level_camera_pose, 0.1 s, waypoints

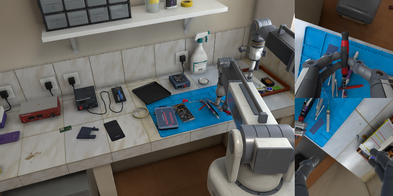R 478 714 1149, 0 100 0, 48 0 88, 107, tips 0 -62 146, 12 62 147, -12 61 147. L 325 843 1043, 6 100 -4, -85 3 -53, 10, tips 0 16 145, 12 -12 145, -12 -10 147. Camera 896, -4 59 81, 100 7 0
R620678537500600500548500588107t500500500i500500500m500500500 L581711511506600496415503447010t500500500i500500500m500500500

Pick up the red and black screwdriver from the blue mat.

R620679537500600500548500588097t500504500i500492500m500492500 L579707510512599496418507443000t500481492i500513495m500518491
